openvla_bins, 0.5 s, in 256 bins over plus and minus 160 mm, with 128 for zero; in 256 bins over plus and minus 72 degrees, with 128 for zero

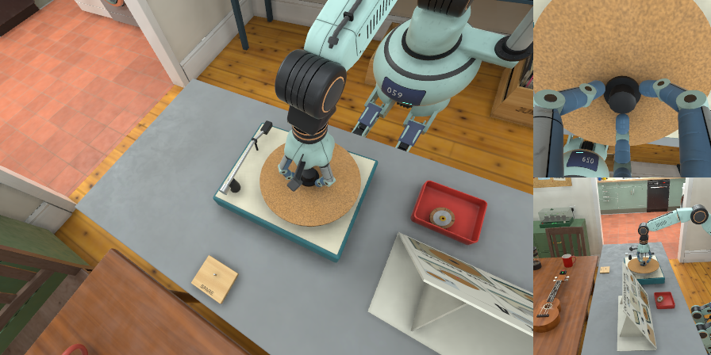R 95 -11 564, 14 47 87, -63 -64 44, 46, tips 0 -31 146, 27 15 147, -26 16 146. Base. Camera 625, -15 -46 -87

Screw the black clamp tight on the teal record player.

128 128 128 119 98 72 82 128 128 128 128 128 128 128 128 128 128 128 128
